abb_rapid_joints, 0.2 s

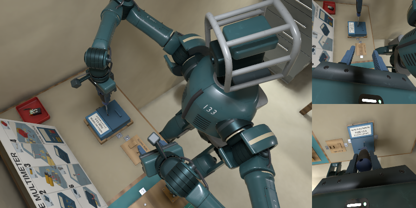R joints 121 46 -103 108 -67 93 40, 412 -188 210, -1 1 -100, 34 -94 -1, 33. L joints 117 61 -88 121 -45 64 -28, 346 92 296, 1 -71 -71, -100 -1 0, 52. Torso joints 357. Base. Camera 496 311 970, -29 -44 -85, -91 41 10
T_ROB_R: MoveAbsJ [120.7,46.3,-102.8,108.2,-66.6,92.8,40.0], vmax, fine, tool0;
T_ROB_R: g_MoveTo 33.0;
T_ROB_L: MoveAbsJ [117.0,60.5,-88.1,120.7,-45.0,64.0,-28.1], vmax, fine, tool0;
T_ROB_L: g_MoveTo 52.4;
Set_torso [357.1];
Set_base [0.0,0.0,0.0];

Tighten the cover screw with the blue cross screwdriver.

T_ROB_R: MoveAbsJ [123.3,46.3,-106.7,108.2,-65.3,90.4,68.5], vmax, fine, tool0;
T_ROB_R: g_MoveTo 0.0;
T_ROB_L: MoveAbsJ [117.0,60.4,-88.0,120.4,-44.9,64.2,-28.1], vmax, fine, tool0;
Set_torso [355.5];
Set_base [-0.1,0.0,0.0];
